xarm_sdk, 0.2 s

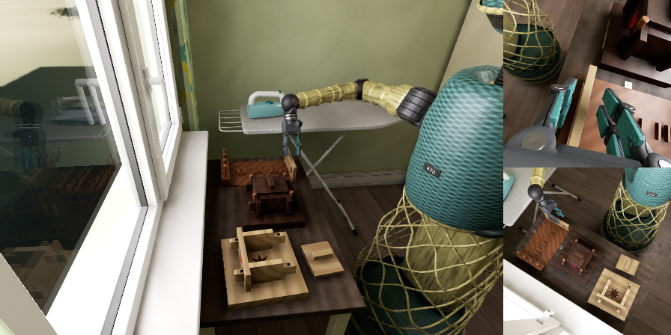R 430 -517 866, 14 52 -84, 97 -25 1, 45. Camera 1026 527 1557, -29 -78 -55, -94 35 1
arm.set_servo_cartesian([429.6, -516.9, 865.7, 179.6, -32.4, 75.7])
arm.set_gripper_position(340)

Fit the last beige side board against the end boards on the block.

arm.set_servo_cartesian([429.6, -517.2, 861.6, 179.6, -32.3, 75.7])
